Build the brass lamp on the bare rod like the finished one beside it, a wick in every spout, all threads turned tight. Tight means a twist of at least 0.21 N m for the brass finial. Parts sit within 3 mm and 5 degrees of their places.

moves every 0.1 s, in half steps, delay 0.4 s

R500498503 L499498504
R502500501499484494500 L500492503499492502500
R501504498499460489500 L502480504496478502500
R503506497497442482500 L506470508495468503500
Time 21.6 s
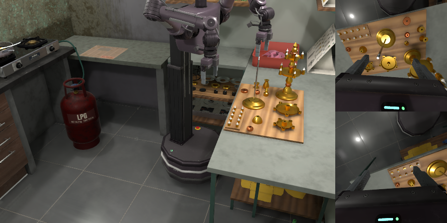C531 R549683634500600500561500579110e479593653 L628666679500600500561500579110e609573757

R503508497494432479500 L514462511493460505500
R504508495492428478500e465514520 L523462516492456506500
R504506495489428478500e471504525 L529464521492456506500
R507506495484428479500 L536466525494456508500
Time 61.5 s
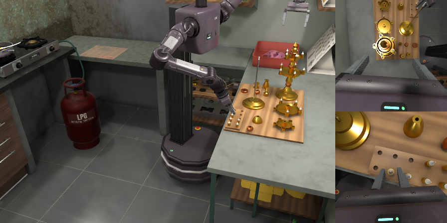C531 R587742642550587499497500400029e483652637 L681638710483593469411500546110e639583790

hold
hold
hold
R500498503
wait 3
R497484503
R500468503
R513460503
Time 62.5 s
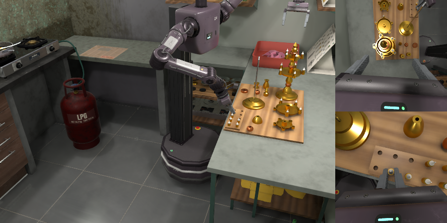C531 R587742642550587499497500400015e483652637 L680638710483593469411500546110e639583790

R529460506
R555458509500502500500
R578460512
R591466513
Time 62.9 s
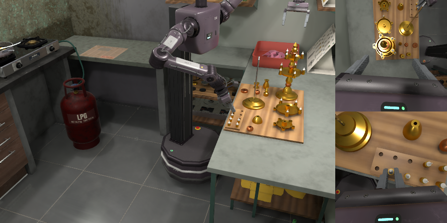C531 R588738643550587499497500400015e482651637 L680638710483593469411500546110e639583790

R594472515
R597480515
R597490515498500499500
R595500516
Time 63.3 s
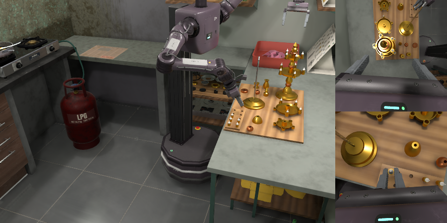C531 R601729644550587498496500400015e491657635 L680638710484593469411500546110e639583790

R594508515
R588518513
R581526512500498500500
R562528510
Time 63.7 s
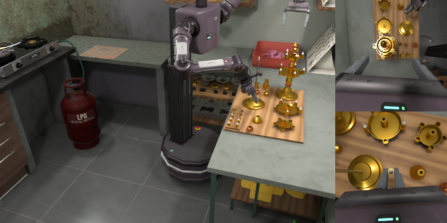C531 R623726647550587498496500400015e512666634 L681638710483593469411500546110e639583790

R539522506
R516512503
hold
hold
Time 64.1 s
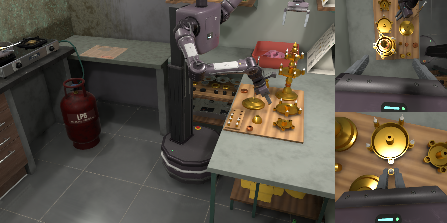C531 R642731650549587499497500400015e532671638 L681638710483593469411500546110e639583790

hold
hold
hold
R498498499
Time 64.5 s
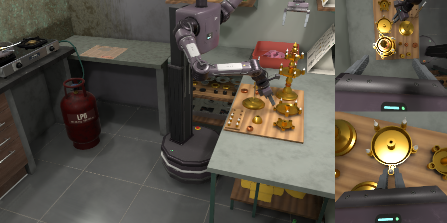C531 R646734650550587499497500400015e537672640 L681638710483593468411500546110e639583790

hold
hold
hold
R511496499
R521496497
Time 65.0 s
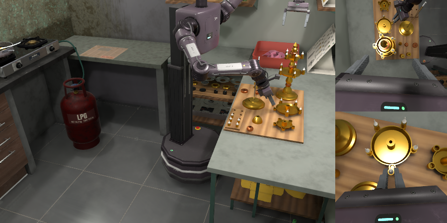C531 R646734650550587499497500400015e536672640 L681638710483593468411500546110e639583790

R517506498
R507518501498500499500
R499522502
R497520500500500500510
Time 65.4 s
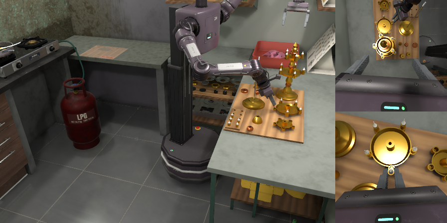C531 R648733649550587499497500400015e537672640 L681638710483593469411500546110e639583790

R497514500500500500509
R499508502
hold
hold
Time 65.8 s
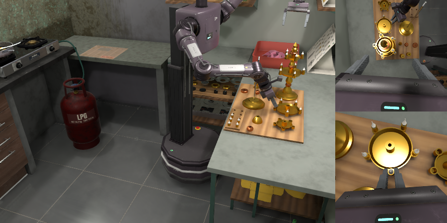C531 R649737649550587498497500400015e540672641 L681638710483593469411500546110e639583790

hold
hold
hold
R487480503
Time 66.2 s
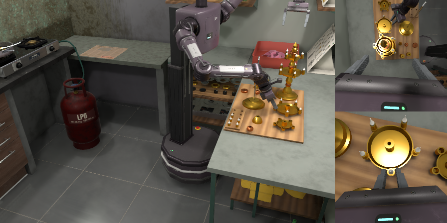C531 R650739649550587498497500400024e540673641 L681638710483593468411500546110e639583790

R476462501501500498530
R467456493500498497500
R457460483501498496540
R444466464500496490540
R431476446501492486540
R424490435501492486538
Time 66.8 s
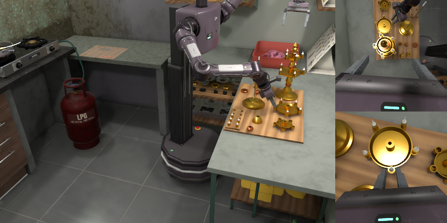C531 R647735649550586499497500400024e537672640 L681638710483593468411500546110e639583790

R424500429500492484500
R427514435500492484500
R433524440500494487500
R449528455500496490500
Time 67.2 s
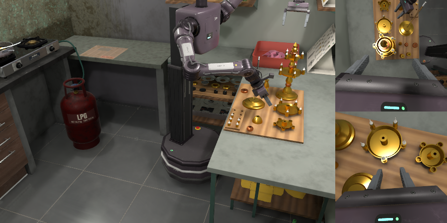C531 R636728642556583501501500400050e521669635 L681638710483593468411500546110e639583790

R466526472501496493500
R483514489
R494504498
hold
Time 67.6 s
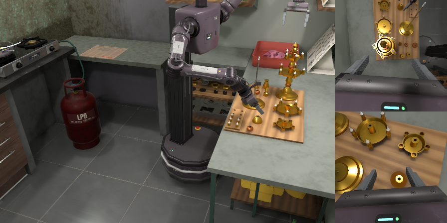C531 R620731627564576504506500400074e501664634 L680638710483593469411500546110e639583790

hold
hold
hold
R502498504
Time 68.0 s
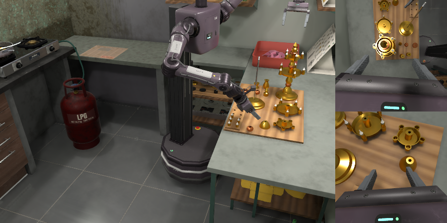C531 R615735623567574506508500400074e497663635 L681638710483593469411500546110e639583790

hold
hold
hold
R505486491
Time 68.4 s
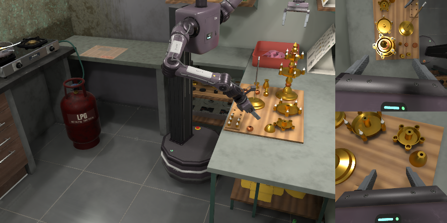C531 R615735623567574506508500400074e497663635 L680638710483593469411500546110e639583790

R512476476
R523474454
R534480437
R539494431
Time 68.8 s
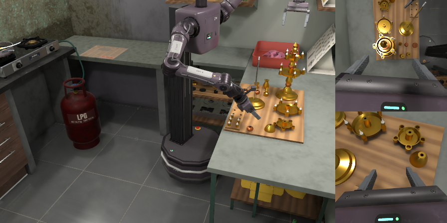C531 R616735623567574506508500400074e498663635 L681638710483593469411500546110e639583790

R534510434
R524520449
R514520467
R506510487
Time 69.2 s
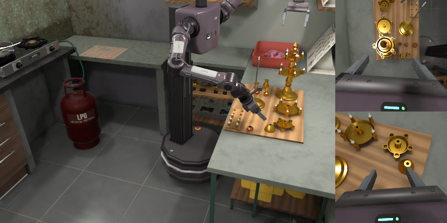C531 R622730611567574506508500400074e504663633 L680638710484593469411500546110e639583790

hold
hold
hold
R506518502
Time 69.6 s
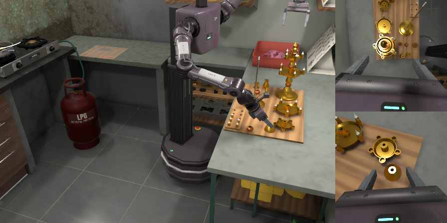C531 R627734601567574506508501400074e515665633 L681638710483593469411500546110e639583790

R513536503
R515540504
R512532505498502499460
R507520504498502499460
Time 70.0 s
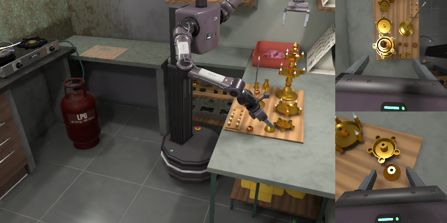C531 R627735601567574505508500400074e516665633 L680638710483593469411500546110e639583790

R502510504500500500460
R499502502500500500460
R497500503500500500490
R497500503500500500490
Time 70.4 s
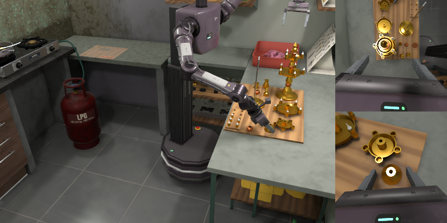C531 R630743601567574505507500400074e521668635 L681638710483593469411500546110e639583790

R499500502500500500490
hold
hold
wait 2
R497478503
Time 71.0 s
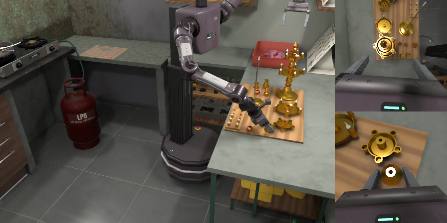C531 R630744601567574505508500400057e522669635 L681638710483593469411500546110e639583790

R496454507
R494424516
R489406529
R486400543
R484406554
R482412563500498500500
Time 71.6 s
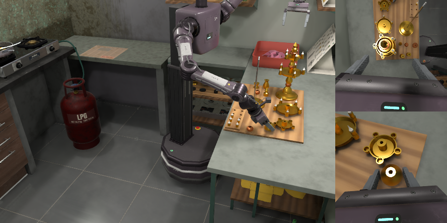C531 R630740602567574505507500400057e520667634 L681638710483593469411500546110e639583790

R482414566
R482416568500496500500
R483420574
R484420575500496500500
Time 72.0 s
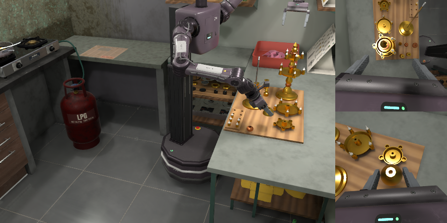C531 R627720610567574505507500400057e510661632 L680638710483593469411500546110e639583790

R486420577
R489420576501496498500
R489422576501494498500
R487422575502494501500
